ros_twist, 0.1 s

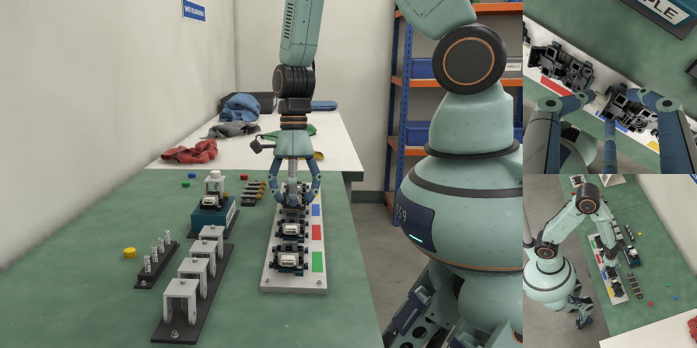R 266 -139 47, 3 17 -98, -25 -95 -18, 53, tips 0 -33 146, 30 18 146, -31 18 146. Base. Camera 471 773 364, -14 -95 -27, -99 15 -2

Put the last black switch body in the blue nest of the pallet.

twist: {linear: {x: 0.000, y: 0.000, z: -0.030}, angular: {x: 0.00, y: 0.00, z: 0.00}}
gripper: {position: 0.039}
thumb: {thumb_x: 0.000, thumb_y: 0.000, thumb_z: 0.000}
index: {index_x: 0.000, index_y: 0.000, index_z: 0.000}
middle: {middle_x: 0.000, middle_y: 0.000, middle_z: 0.000}
cmd_vel: {linear: {x: 0.000, y: 0.000}, angular: {z: 0.00}}
